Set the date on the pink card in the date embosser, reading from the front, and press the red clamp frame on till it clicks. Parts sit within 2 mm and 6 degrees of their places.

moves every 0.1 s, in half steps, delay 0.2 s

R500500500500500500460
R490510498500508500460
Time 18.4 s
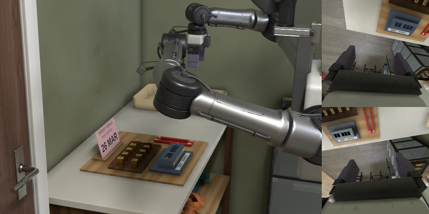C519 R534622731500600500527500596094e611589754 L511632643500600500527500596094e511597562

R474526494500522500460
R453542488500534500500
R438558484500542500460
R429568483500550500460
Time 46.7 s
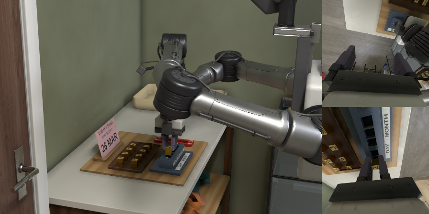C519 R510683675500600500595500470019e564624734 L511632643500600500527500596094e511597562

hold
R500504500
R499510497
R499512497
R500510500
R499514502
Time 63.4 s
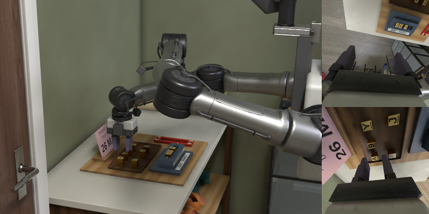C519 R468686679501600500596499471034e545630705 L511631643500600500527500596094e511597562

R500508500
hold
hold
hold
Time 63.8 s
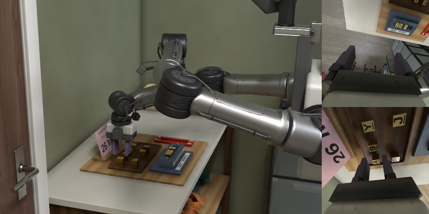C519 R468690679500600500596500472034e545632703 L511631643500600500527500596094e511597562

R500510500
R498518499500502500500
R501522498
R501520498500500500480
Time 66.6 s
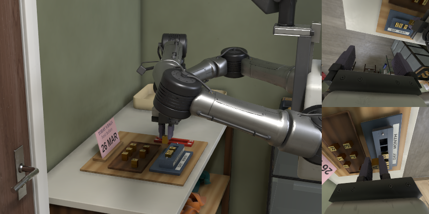C519 R509678689500600500596500471019e571622741 L511632643500600500527500596094e511597562

R507516503
R500512500
hold
R500504500
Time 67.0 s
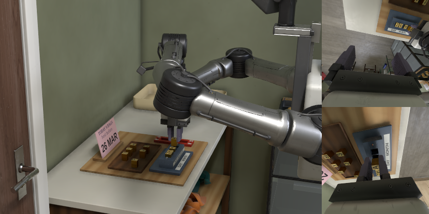C519 R515682691500600500596500471019e575624744 L511632643500600500527500596094e511597562

hold
hold
hold
R500504500
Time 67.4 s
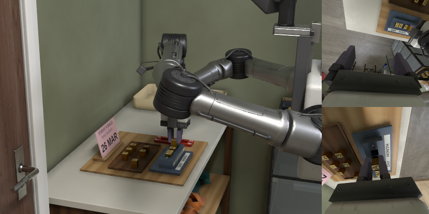C519 R515683691500600500596500471019e575624744 L511632643500600500527500596094e511597562

R500508500
R500510500
R500510500
R500514500
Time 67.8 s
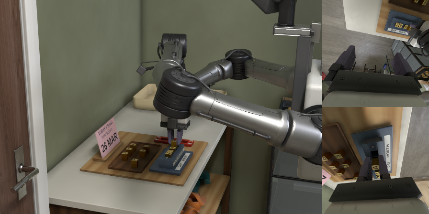C519 R515684691500600500596500471019e575625744 L511632643500600500527500596094e511597562

R501518498
R501516498
R500510500
hold
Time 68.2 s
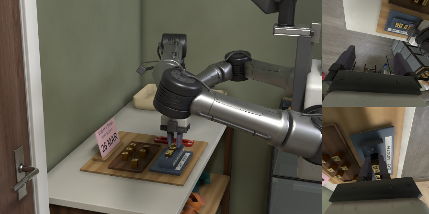C519 R515687691500600500596500471019e575626744 L511632643500600500527500596094e511597562

hold
R500500500
hold
R500500500500500500515
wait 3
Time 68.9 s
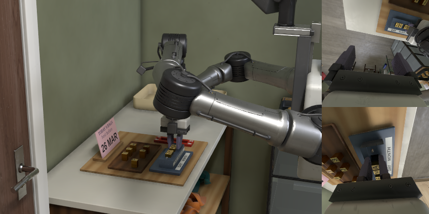C519 R514688691500600500596500471019e575627744 L511632643500600500527500596094e511597562

hold
hold
R500498500
R500482500
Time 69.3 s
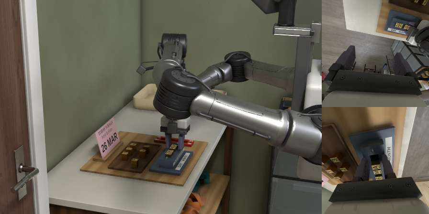C519 R514688691500600500596500471034e575627744 L511632643500600500527500596094e511597562

R493466502
R463468511
R431480522
R409490529e462496466
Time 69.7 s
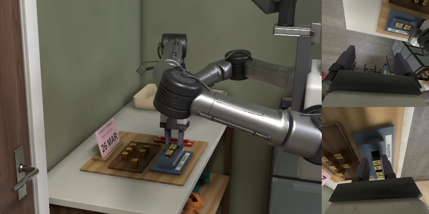C519 R511683692500600500596500471034e574625743 L511632643500600500527500596094e511597562

R402496530e455500456
R399500533e450504448
R403504533e448508441
R416512527
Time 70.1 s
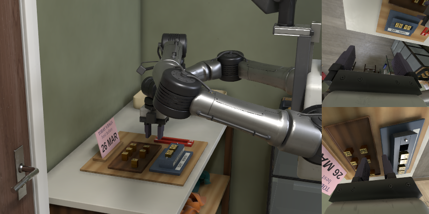C519 R493682698500600499596499471034e567625737 L511632643500600500527500596094e511597562

R434524521
R461534512
R485536505
R497526503
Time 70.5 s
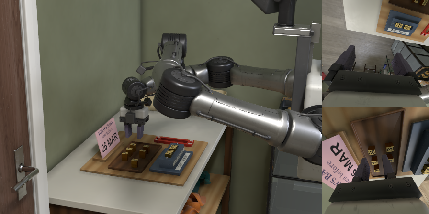C519 R477685704501600499596499471034e556628724 L511631643500600500527500596094e511597562

R499512502
R498504499
hold
hold
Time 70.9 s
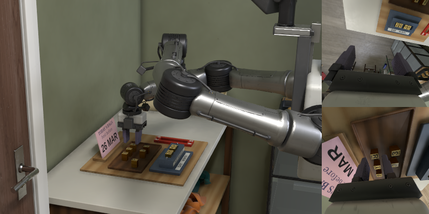C519 R476689704500600500596500471034e555631722 L511632643500600500527500596094e511597562

hold
R500510500500502500500
R500518500
R501522498
R500520500500500500480
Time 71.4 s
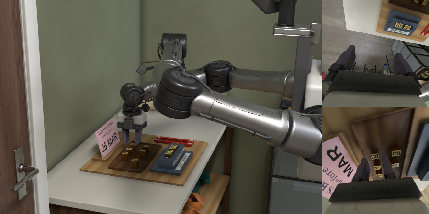C519 R476690704500600500595500470034e554631722 L511632643500600500527500596094e511597562

R500514500
R500506500
hold
hold
